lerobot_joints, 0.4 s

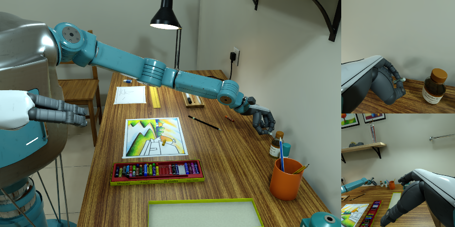R joints 73 37 -33 110 -87 67 -135, 487 -47 369, -30 74 -60, 86 49 17, 96, tips 15 -12 123, 21 106 124, 4 106 125. L joints 49 55 -26 48 33 -40 84, 610 681 41, 55 -10 -83, -18 -98 0, 0, tips 18 -35 106, 19 -54 108, 6 -44 67. Torso joints 225. Camera 896 -234 591, -56 69 -47, 77 63 1
{"right_j1.pos": 73.2, "right_j2.pos": 36.6, "right_j3.pos": -33.2, "right_j4.pos": 109.9, "right_j5.pos": -86.5, "right_j6.pos": 66.7, "right_j7.pos": -135.2, "right_grip.pos": 100, "right_thumb_x.pos": 15.0, "right_thumb_y.pos": -12.0, "right_thumb_z.pos": 123.1, "right_index_x.pos": 21.2, "right_index_y.pos": 105.6, "right_index_z.pos": 124.3, "right_middle_x.pos": 4.0, "right_middle_y.pos": 106.3, "right_middle_z.pos": 125.3, "left_j1.pos": 48.7, "left_j2.pos": 54.6, "left_j3.pos": -26.0, "left_j4.pos": 48.2, "left_j5.pos": 32.6, "left_j6.pos": -40.0, "left_j7.pos": 83.9, "left_grip.pos": 0, "left_thumb_x.pos": 17.7, "left_thumb_y.pos": -34.7, "left_thumb_z.pos": 106.3, "left_index_x.pos": 19.4, "left_index_y.pos": -54.3, "left_index_z.pos": 108.3, "left_middle_x.pos": 6.4, "left_middle_y.pos": -43.9, "left_middle_z.pos": 67.3, "t1.pos": 225.0}

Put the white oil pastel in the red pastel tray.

{"right_j1.pos": 73.2, "right_j2.pos": 37.0, "right_j3.pos": -33.6, "right_j4.pos": 109.7, "right_j5.pos": -86.1, "right_j6.pos": 66.3, "right_j7.pos": -135.4, "right_grip.pos": 100, "right_thumb_x.pos": 15.0, "right_thumb_y.pos": -12.0, "right_thumb_z.pos": 123.1, "right_index_x.pos": 21.2, "right_index_y.pos": 105.6, "right_index_z.pos": 124.3, "right_middle_x.pos": 4.0, "right_middle_y.pos": 106.3, "right_middle_z.pos": 125.3, "left_j1.pos": 47.6, "left_j2.pos": 52.3, "left_j3.pos": -19.8, "left_j4.pos": 47.5, "left_j5.pos": 29.9, "left_j6.pos": -41.0, "left_j7.pos": 80.4, "left_grip.pos": 0, "left_thumb_x.pos": 17.8, "left_thumb_y.pos": -37.0, "left_thumb_z.pos": 105.1, "left_index_x.pos": 18.8, "left_index_y.pos": -52.4, "left_index_z.pos": 107.0, "left_middle_x.pos": 6.4, "left_middle_y.pos": -43.9, "left_middle_z.pos": 67.5, "t1.pos": 230.1}
